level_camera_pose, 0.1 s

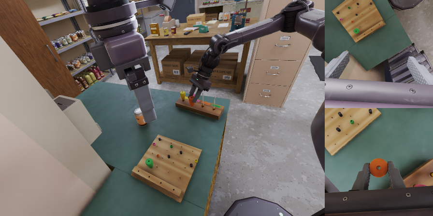R 80 492 628, -46 86 -20, -40 0 92, 32. L -74 164 235, 0 100 0, 39 0 -92, 110. Base. Camera 677, -11 64 76, 99 17 0
R520623407454586480460500592032 L482541309500600500539500408110 B500500500

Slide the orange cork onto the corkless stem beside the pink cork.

R530620415453586481462500592027
